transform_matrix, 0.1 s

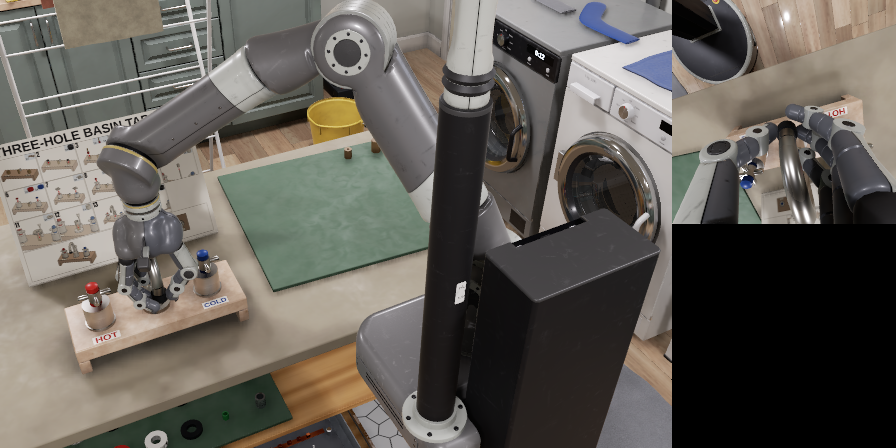R 416 416 171, 0 0 -100, 37 93 0, 22, tips 0 -19 175, 30 10 176, 0 26 179, -30 11 176. Base. Camera -586 558 1054, 71 -35 -61, -45 -89 -2
matrix: -0.930 0.368 -0.002 0.416 0.368 0.930 0.002 0.416 0.003 0.001 -1.000 0.171; gripper: 0.022; thumb: 0.000 -0.019 0.175; index: 0.030 0.010 0.176; middle: 0.000 0.026 0.179; ring: -0.030 0.011 0.176
base: 0.000 0.000 0.000

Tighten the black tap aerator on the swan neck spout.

matrix: -0.963 0.270 -0.003 0.417 0.270 0.963 0.001 0.417 0.003 0.001 -1.000 0.172; gripper: 0.007; thumb: 0.000 -0.008 0.171; middle: 0.000 0.013 0.175
